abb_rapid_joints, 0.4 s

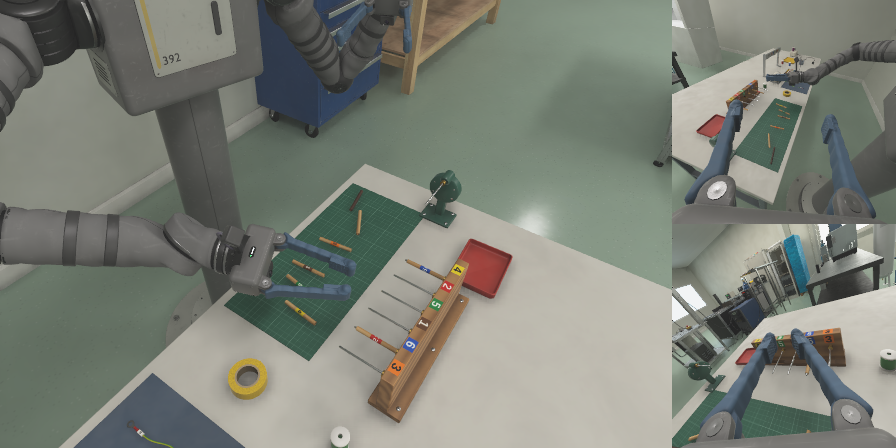R joints 72 48 -104 110 -38 -37 -35, 631 -66 173, 78 62 -9, 59 -77 -23, 23. L joints -7 30 60 142 -101 116 -65, 301 297 338, 52 -81 -27, -85 -53 -5, 124. Camera 937 -356 697, -54 48 -70, 65 76 2
T_ROB_R: MoveAbsJ [72.2,47.9,-104.1,109.6,-37.7,-36.7,-35.0], vmax, fine, tool0;
T_ROB_R: g_MoveTo 23.4;
T_ROB_L: MoveAbsJ [-6.9,29.8,59.7,141.8,-100.5,116.0,-64.8], vmax, fine, tool0;
T_ROB_L: g_MoveTo 124.0;

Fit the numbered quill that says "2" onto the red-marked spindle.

T_ROB_R: MoveAbsJ [71.7,36.2,-106.3,106.7,-6.6,-62.9,-51.7], vmax, fine, tool0;
